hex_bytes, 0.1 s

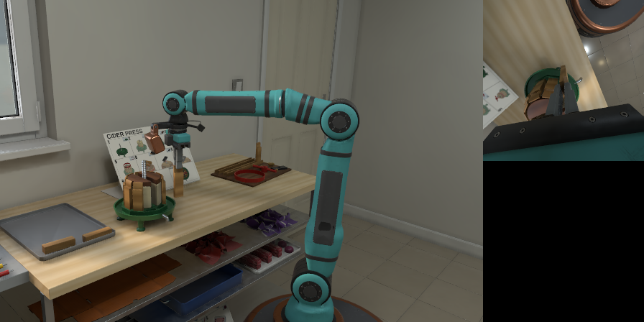R -211 449 1458, 0 100 0, 54 0 -84, 6. Base. Camera 671, 1 28 96, 100 -4 0

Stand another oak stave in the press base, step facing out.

6D184B8267FA7FA82AF0E800800800
